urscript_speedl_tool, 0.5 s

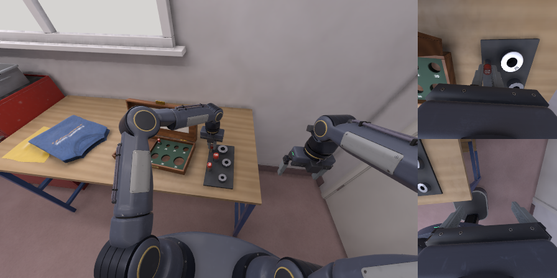R 320 489 284, 0 100 0, 99 0 -14, 110. L 16 626 527, -1 100 0, 97 0 -24, 17. Base. Head 8 47. Camera 1480, 0 73 68, 100 0 0

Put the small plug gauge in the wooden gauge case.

speedl(in_tool([-0.001, 0.000, 0.000, 0.00, 0.00, 0.00]), a=5) # right
rq_move(0) # right
speedl(in_tool([-0.037, -0.051, -0.091, 0.00, 0.00, 0.00]), a=5) # left
rq_move(255) # left
set_base([0.000, 0.000, 0.000])
set_head([0.00, 0.00])
